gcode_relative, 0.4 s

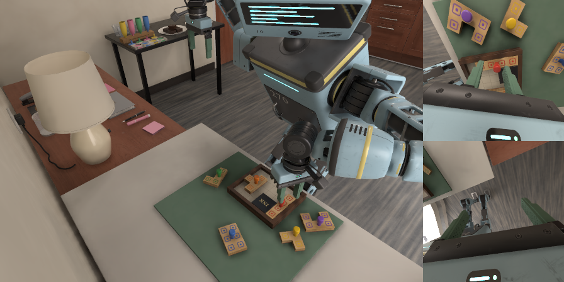R 325 -285 336, 0 0 -100, 0 -100 0, 110. L 394 288 90, 1 0 -100, 96 -27 1, 40. Base. Camera 833 611 714, -40 -67 -63, -84 54 -5

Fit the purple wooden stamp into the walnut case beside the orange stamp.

T2 G91 G1 X-32.7 Y66.6 Z-6.4 A0.1 B0.0 C-14.5 S40.4
